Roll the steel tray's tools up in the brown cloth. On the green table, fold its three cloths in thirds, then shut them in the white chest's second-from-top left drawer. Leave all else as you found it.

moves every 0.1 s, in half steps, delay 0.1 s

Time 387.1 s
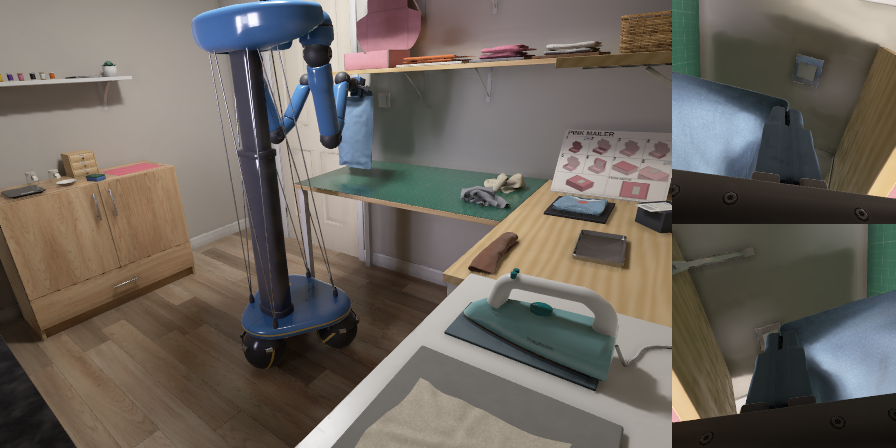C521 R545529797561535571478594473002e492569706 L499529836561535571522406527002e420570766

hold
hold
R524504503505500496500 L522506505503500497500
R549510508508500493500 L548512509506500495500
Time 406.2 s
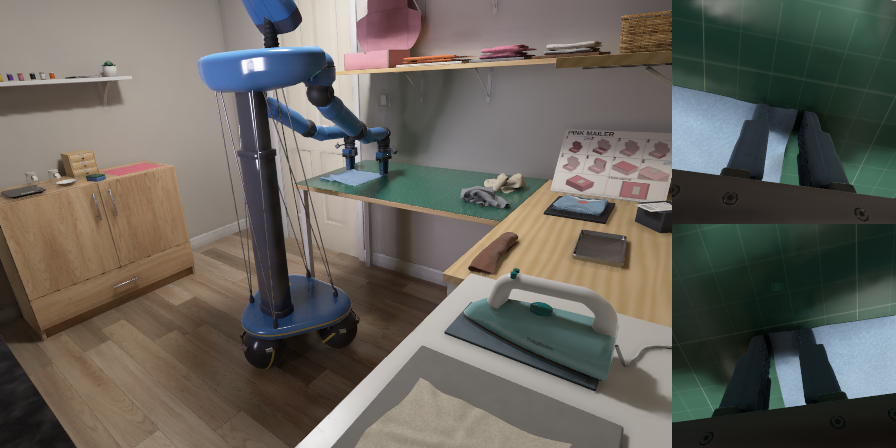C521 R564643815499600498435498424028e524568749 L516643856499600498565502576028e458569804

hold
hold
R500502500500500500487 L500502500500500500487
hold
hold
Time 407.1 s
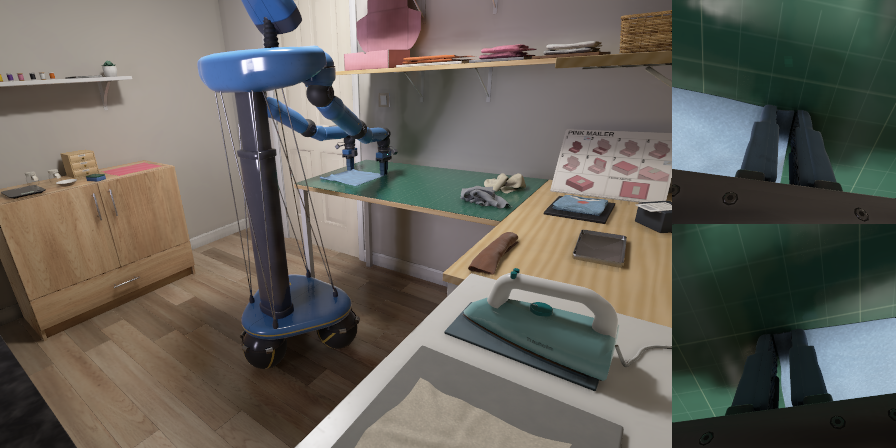C521 R564643815499600498435498424015e524567750 L516644856499600498565502576015e459569805

R499502498500500500492 L500504500500500500492
R500502500500500500495
hold
hold
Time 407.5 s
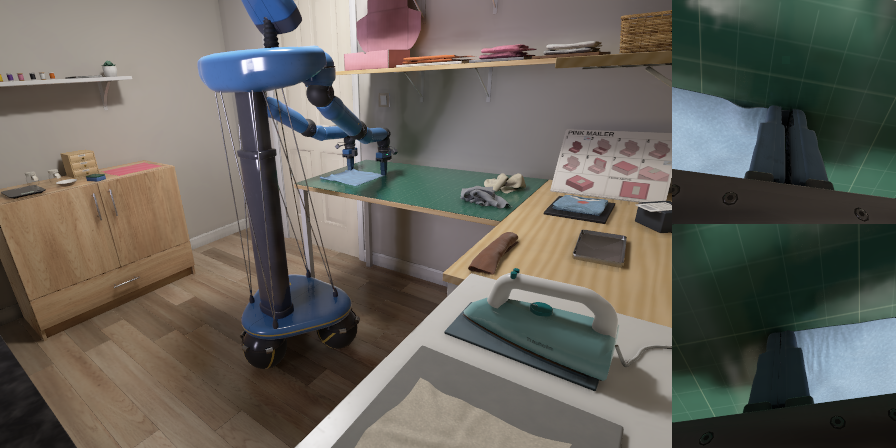C521 R564643815499600499435498424000e524567750 L516643856499600498565502576007e459569805

hold
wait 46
R499486498505500496500 L496488495506500498500
R496468495511500491500 L493470492510500494500
R490454488514500488500 L490454488514500488495
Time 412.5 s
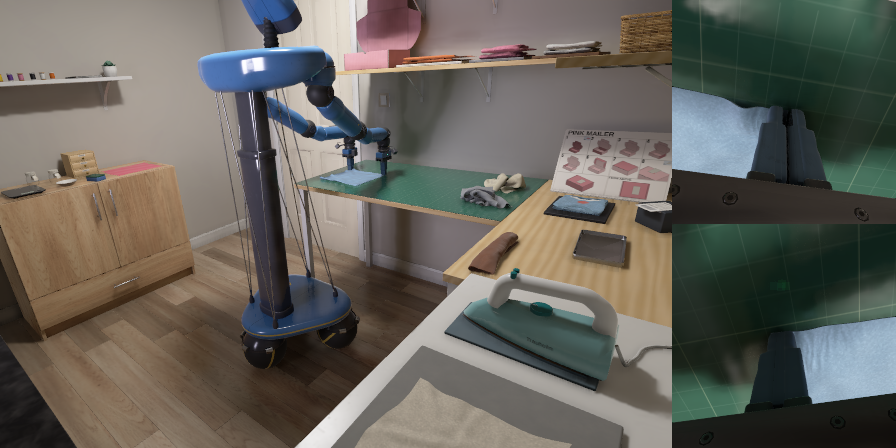C521 R564642815501600501435501424000e521575745 L516642856501600501565498576005e455576801

R484446482515500487500 L486444483515500487500
R482444479515500487500 L480446477515500487500
R479446476515500487500 L480448477515500487500
R479458479512500490500 L482458479512500490500
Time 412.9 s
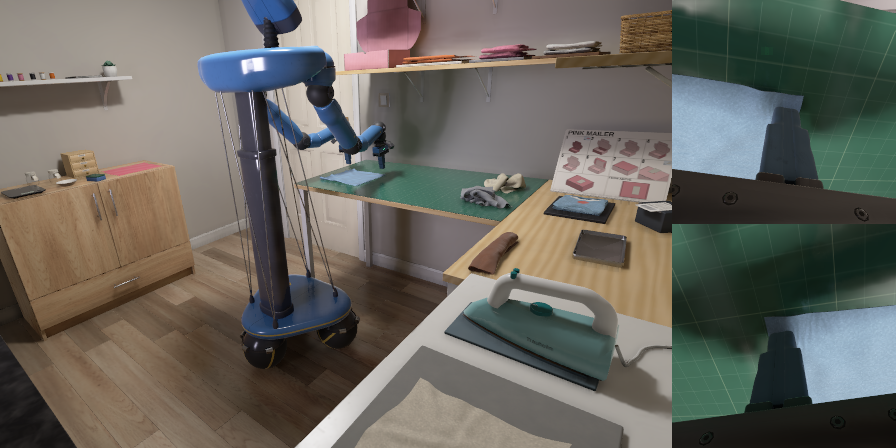C521 R560630811511599512436516425000e513588735 L513630852511599513564483575000e446589792

R487478488506500495500 L488480486506500495500
L496496495
hold
hold
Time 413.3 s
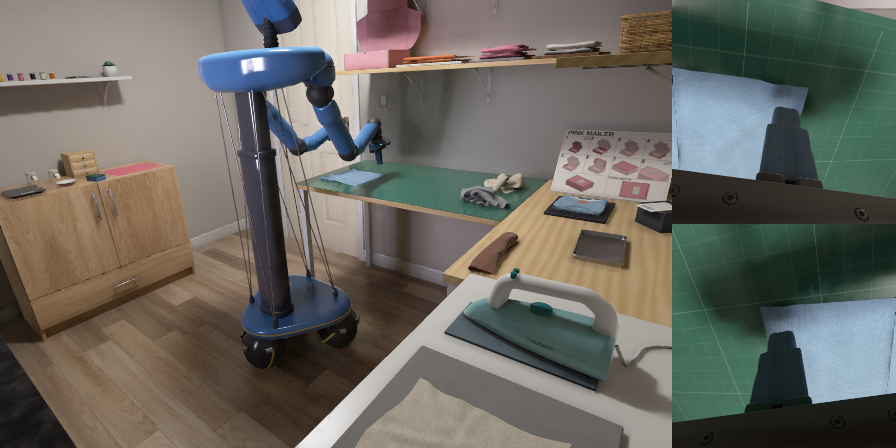C521 R558626809515597517437522426000e511591732 L511626850515597517563478574000e444591790

hold
hold
R504512505495500504510 L505512503495500504510
R509524511489500509516 L511524509489500509516
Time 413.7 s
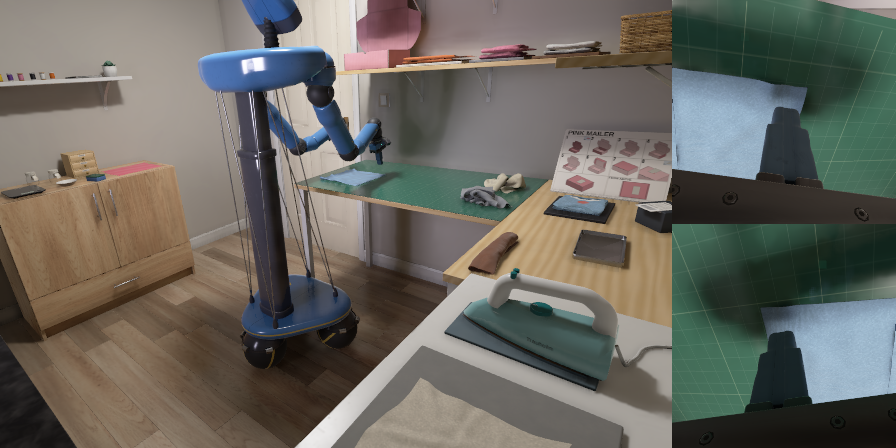C521 R558626809514598517437522426000e512591732 L511626850514598517563478574000e444591790

R515530514486500512500 L515530514486500512500
R515532514488500510524 L515530514486500512524
R512530514488500510500 L513530512488500510500
R509526511488500510532 L512528511488500510518
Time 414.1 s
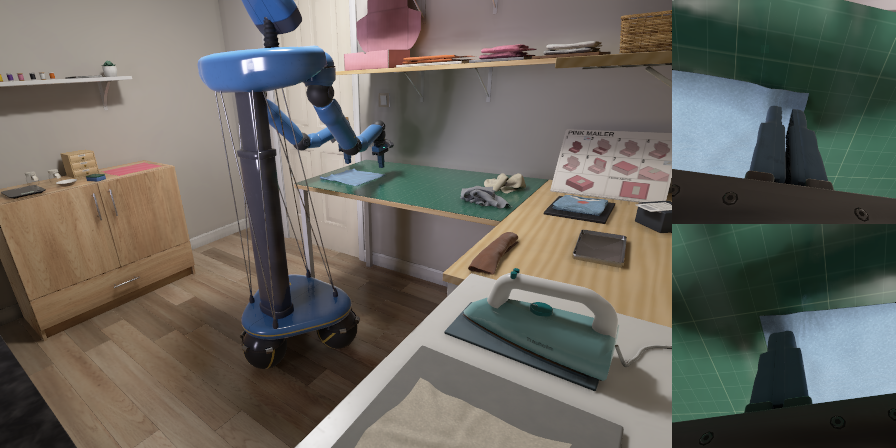C521 R561634812506600506435509424000e518581741 L514633853505600506565492576021e452582797

R510526512488500510500 L513526512488500510500
R512528511489500509500 L512526511489500509500
R507524505494500505500 L507524505494500505500
R500522500 L501522502
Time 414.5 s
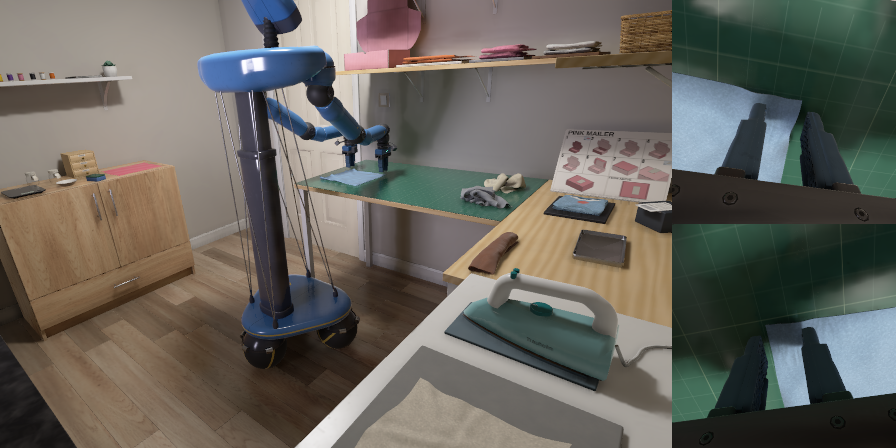C521 R563639815498600498435497424032e523569748 L517639855498600498565503576032e459569804

R499520498 L499520498
R499516498500500500500 L497518497
R499510498
hold
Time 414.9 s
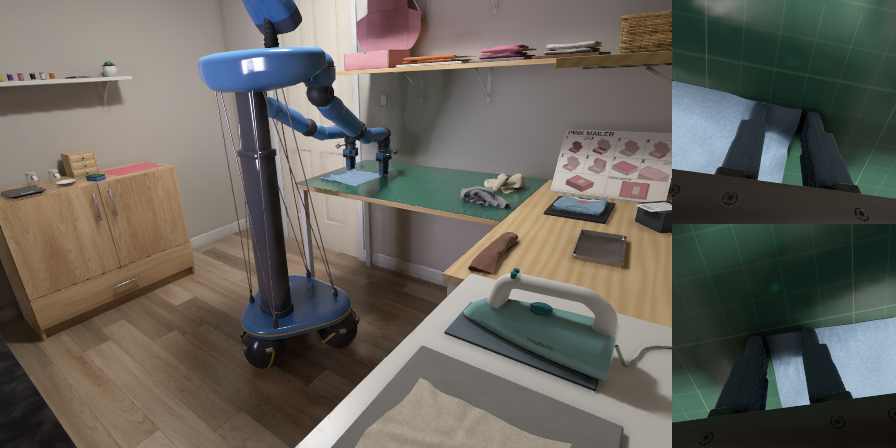C521 R563643814498600497435497424032e524568749 L517643855498600498565503576032e459568804

L500502500
hold
R500502500500500500494 L500502500500500500494
hold
hold
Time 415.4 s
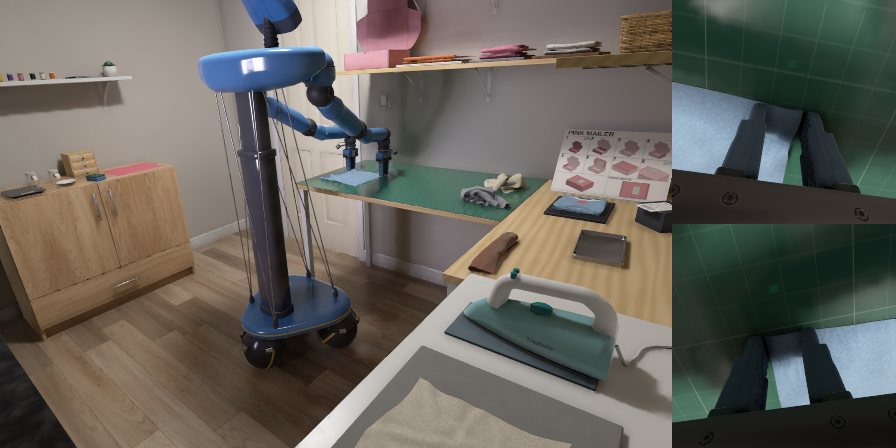C521 R563644814498600497435497424032e524567749 L517644855498600498565503576032e460568805

hold
hold
hold
R501502502500500500495 L501502502500500500495
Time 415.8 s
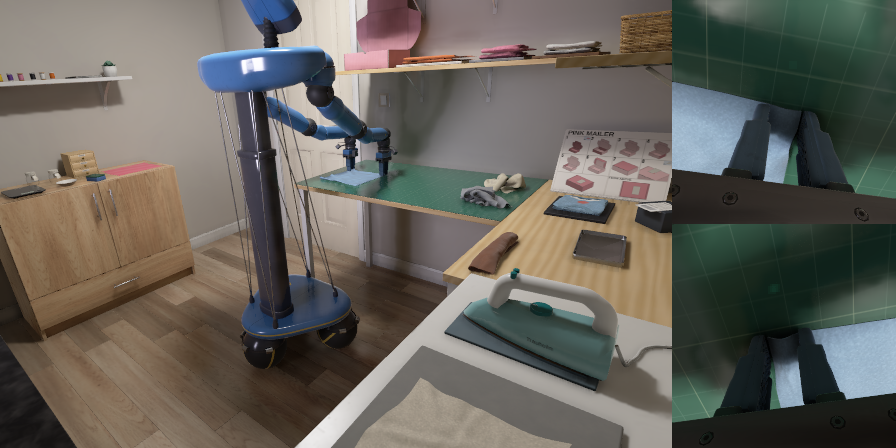C521 R563644814498600497435496424026e524567750 L517644855498600497565503576027e460568805

hold
L501502502500500500497
hold
R501502502502500499494 L501502502500500500497
